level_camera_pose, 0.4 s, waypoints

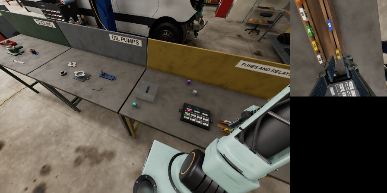R 541 594 191, -1 100 0, -39 0 -92, 24. Base. Camera 677, 0 81 58, 100 0 0
R635648298499600500461500408024 B500500500

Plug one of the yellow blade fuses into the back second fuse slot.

R636656298499600500461500408024
